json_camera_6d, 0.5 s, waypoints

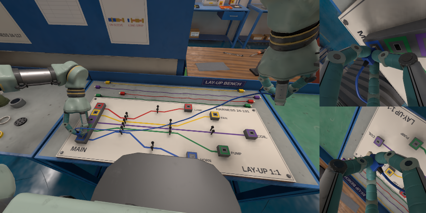R 317 -30 318, 49 61 62, -86 26 43, 10, tips 0 -8 144, 14 5 146, -15 5 146. L -337 107 514, -4 98 19, 10 -19 98, 8, tips 0 7 142, 14 -4 145, -14 -5 145. Base. Camera 1341, 0 -66 -75
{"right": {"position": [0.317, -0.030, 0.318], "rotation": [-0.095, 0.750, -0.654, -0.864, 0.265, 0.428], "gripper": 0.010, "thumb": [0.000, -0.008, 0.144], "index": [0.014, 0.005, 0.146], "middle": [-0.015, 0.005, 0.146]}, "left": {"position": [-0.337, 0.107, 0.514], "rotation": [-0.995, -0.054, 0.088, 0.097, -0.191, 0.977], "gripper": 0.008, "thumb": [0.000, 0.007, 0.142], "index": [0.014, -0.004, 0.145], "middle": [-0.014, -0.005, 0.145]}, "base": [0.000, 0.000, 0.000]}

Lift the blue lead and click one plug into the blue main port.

{"right": {"position": [0.316, -0.030, 0.318], "rotation": [-0.094, 0.750, -0.655, -0.864, 0.265, 0.427], "gripper": 0.000, "thumb": [0.000, -0.004, 0.142], "index": [-0.002, 0.000, 0.138], "middle": [0.002, -0.001, 0.137]}, "left": {"position": [-0.337, 0.109, 0.516], "rotation": [-0.995, -0.054, 0.088, 0.097, -0.190, 0.977], "gripper": 0.000, "thumb": [0.000, 0.002, 0.140], "index": [-0.007, 0.003, 0.132], "middle": [0.008, 0.002, 0.132]}, "base": [0.000, 0.000, 0.000]}
